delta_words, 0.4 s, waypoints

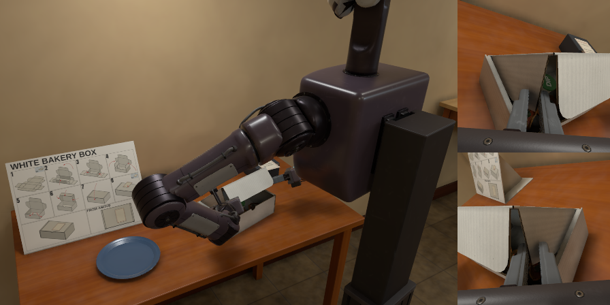R 166 749 1265, -91 40 6, 22 35 91, 13. L 2 749 1107, -2 40 92, 92 -35 17, 13. Base. Camera 876, 1 44 90, 100 -2 0

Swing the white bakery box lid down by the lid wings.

R right 5 down 19 near 4 tipaway 6 ccw 1 tipleft 4 close 4 L right 4 down 18 near 5 tipaway 5 cw 1 tipleft 5 close 4 B500500500
